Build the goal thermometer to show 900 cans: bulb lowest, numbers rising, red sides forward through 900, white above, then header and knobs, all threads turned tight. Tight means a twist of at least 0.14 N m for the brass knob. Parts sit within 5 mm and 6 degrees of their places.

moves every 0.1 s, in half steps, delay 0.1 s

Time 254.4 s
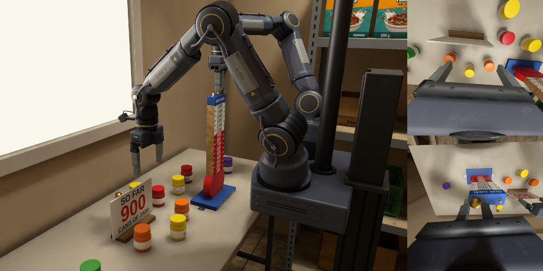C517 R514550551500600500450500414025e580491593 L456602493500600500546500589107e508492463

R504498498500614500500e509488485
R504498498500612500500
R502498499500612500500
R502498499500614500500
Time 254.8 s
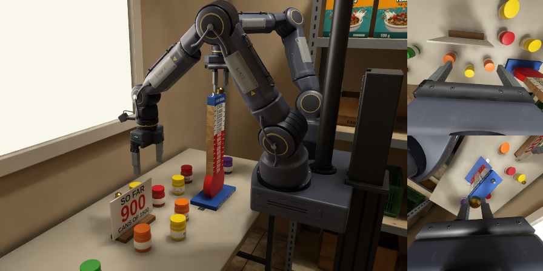C517 R514550551500600500402500480025e582488589 L456602493500600500546500589107e508492463

R502498499500614500500
R502498499500614500500
R502498499500616500500
R502498499500616500500
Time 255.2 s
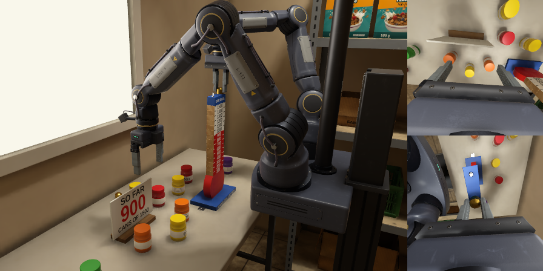C517 R514550551500600500419500558025e584486585 L456602493500600500546500589107e508492463

R502498499500616500500
R502498499500616500500
R502498499500616500500
R500498500500616500500
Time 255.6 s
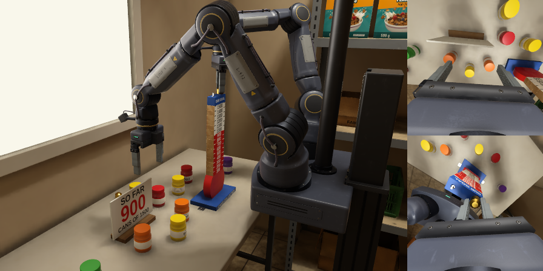C517 R514550551500600500490500599025e586484582 L456602493500600500546500589107e508492463

R500498500500614500500
R500498500500616500500
R500498500500616500500
R500498500500618500500
